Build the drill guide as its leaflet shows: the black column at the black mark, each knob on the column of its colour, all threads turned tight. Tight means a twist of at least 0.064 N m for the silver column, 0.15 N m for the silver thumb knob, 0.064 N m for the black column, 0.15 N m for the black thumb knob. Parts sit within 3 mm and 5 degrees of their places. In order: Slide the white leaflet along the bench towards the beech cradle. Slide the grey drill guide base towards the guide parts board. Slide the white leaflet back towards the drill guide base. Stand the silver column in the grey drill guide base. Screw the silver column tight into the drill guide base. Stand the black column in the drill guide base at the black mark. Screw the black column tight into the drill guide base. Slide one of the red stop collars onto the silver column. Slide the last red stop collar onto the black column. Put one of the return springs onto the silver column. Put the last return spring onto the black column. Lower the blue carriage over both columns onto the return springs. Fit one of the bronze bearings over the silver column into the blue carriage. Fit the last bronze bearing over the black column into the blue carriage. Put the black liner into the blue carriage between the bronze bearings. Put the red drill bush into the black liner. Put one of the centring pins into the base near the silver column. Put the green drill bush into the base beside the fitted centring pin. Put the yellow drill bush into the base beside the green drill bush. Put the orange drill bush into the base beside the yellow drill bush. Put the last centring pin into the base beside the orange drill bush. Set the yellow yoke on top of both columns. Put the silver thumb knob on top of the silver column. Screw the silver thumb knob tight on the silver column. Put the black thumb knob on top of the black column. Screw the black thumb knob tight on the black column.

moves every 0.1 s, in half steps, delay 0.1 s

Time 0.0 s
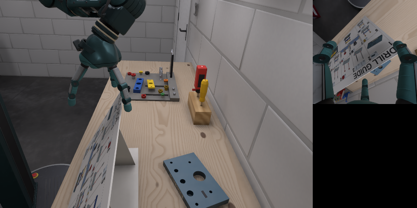C530 R469569374500600500592500540148t500416653i573542653m427542653e430508416

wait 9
R502500502
R507500509498492500500t500506500i495497500m505497500
R514500518496484502500t500512500i490494500m510494500
R525502531494474503500t500511500i490494500m510494500
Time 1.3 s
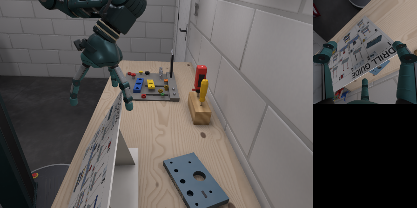C530 R471569376499600499589501545140t500422653i568539653m432539653e430511419

R533498544492462503500t500509500i491495500m509495500
R534496556490452503500t500506500i491495500m509495500
R531490562490448503500t500505500i491495500m509495500
R520484567488446503500t500505500i491495500m509495500
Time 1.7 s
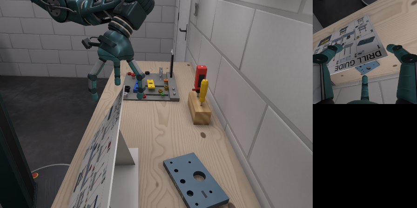C530 R477568385499600492573506568118t500432653i557533653m442533653e431519427

R512478568488446503500t500507500i491495500m509495500
R502474569490446501500t500508500i491495500m510495500
R496468570492446499500t500508500i490494500m510494500
R489466573492446499500t500508500i490494500m510494500
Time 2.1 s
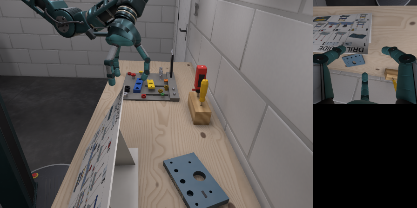C530 R479563399503599484540513591096t500440653i547527653m453527653e428534440

R488464571492446501500t500508500i490494500m510494500
R489468561494452501500t500508500i490494500m510494500
R492474549494462501500t500508500i489494500m511494500
R494490534496474500500t500511500i490495500m506496500
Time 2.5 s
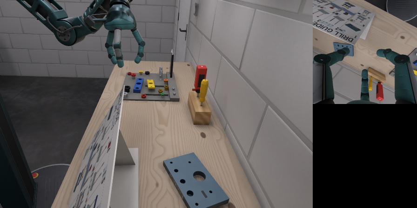C530 R477555415510598480501520598068t500451653i534519653m467519653e422544451

R498504520498484500500t500512500i495497500m505497500
R499508508t500513500i497498500m504498500
Rt500503499i495497499m505497499
Rt500512496i483490493m518490493
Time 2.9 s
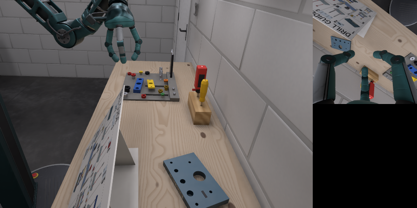C530 R477555417511597480494521598049t500464653i527516653m472516653e420546453

Rt500504500i500500499m501500500
Rt500509498i493496497m507496497 B499500499
Rt500499502i509505503m491505503 B493500492
B480500479
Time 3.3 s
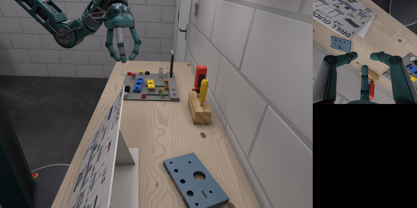C530 R476556416511597480495521598034t500472651i520512650m479512650e419546452

R494498495 B466501464
B454502451
R485494489 B446503442
B440503438
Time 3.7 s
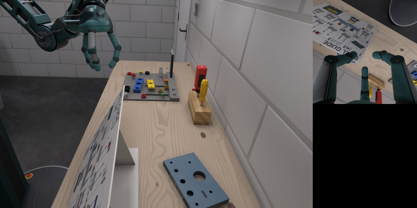C530 R452556391508597479508521598046t500469653i527515652m473516652e401546435

B438504437
B441503438
B447503445
B456502454
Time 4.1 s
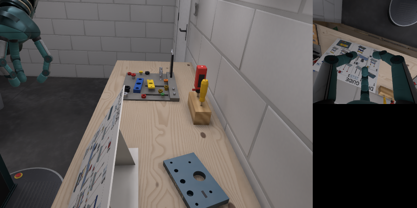C530 R418555367505597478524520595046t500469653i527516652m473516652e379546420

B467501465
R507502502 B481501480
B495501491
R514504504 B509500488
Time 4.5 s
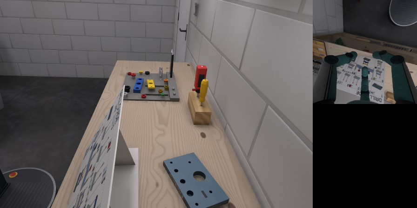C530 R397555356504597478533520592046t500469653i527516652m473516652e361546411

B522500472
B534499454
R504502494 B543498441
B548497433
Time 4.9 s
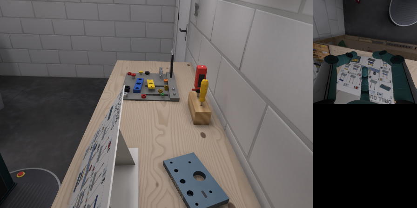C530 R401555347501597477541521589046t500469653i527516652m473516652e367546406

B550497431
B548497435
B543498441
B535498452
